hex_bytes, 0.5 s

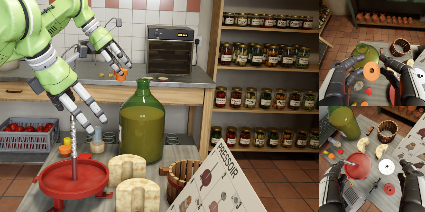R -173 253 695, 34 85 40, 67 8 -74, 126, tips 18 -74 147, 18 74 147, -18 74 147, -18 -74 147. L -108 211 1051, 64 76 7, 11 -1 -99, 32, tips 18 24 146, 18 -24 146, -18 -27 147, -18 27 147. Camera 564, 2 31 95, 100 -5 0

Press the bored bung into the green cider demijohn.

805801801800800800000800800800800800800800800800800800800AE86789F08E17E370CBF48008008008008008008008297F38007D47E6
